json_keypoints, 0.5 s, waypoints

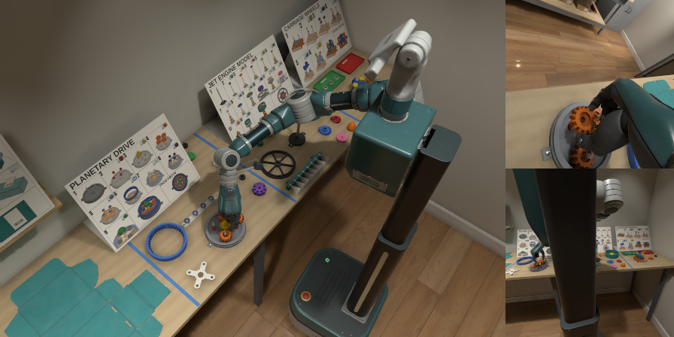R 394 267 77, -1 0 -100, -62 79 1, 23, tips 15 20 124, 14 72 125, 6 45 65, -10 43 57, -22 41 52. Base. Camera -81 886 1351, 34 -51 -79, -84 -55 0
{"arm": {"points": [395.0, 266.6, 197.1, 407.5, 249.9, 76.9, 380.8, 283.8, 77.2], "thumb": [14.9, 20.5, 124.4], "index": [14.5, 72.4, 125.5], "middle": [6.4, 44.7, 64.6], "ring": [-10.0, 42.8, 57.2], "little": [-21.5, 40.9, 52.1]}, "base": [0.0, 0.0, 0.000]}

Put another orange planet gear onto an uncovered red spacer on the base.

{"arm": {"points": [399.3, 271.5, 177.8, 407.4, 260.8, 57.7, 389.8, 282.6, 57.8], "thumb": [15.1, 28.0, 123.3], "index": [15.4, 64.8, 124.3], "middle": [6.4, 44.7, 63.7], "ring": [-10.2, 42.4, 56.5], "little": [-21.6, 41.8, 51.8]}, "base": [-0.4, -0.4, 0.000]}
